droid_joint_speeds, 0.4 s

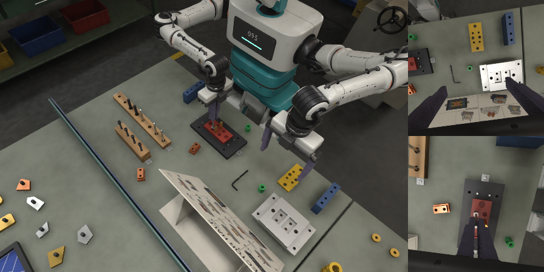R joints 94 5 -87 94 94 -93 -1, 386 51 120, 1 1 -100, -100 0 -1, 7. L joints -24 128 31 92 124 -90 20, 435 393 261, 0 0 -100, 0 100 0, 128. Torso joints 362. Base. Camera 893 542 983, -39 -42 -82, -74 67 1

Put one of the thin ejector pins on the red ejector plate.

[-0.03, 0.01, -0.02, 0.02, -0.03, 0.02, 0.00, 1.00, 0.00, 0.00, 0.00, 0.00, 0.00, 0.00, 0.00, 0.00, 0.000, 0.000, 0.000, 0.000]
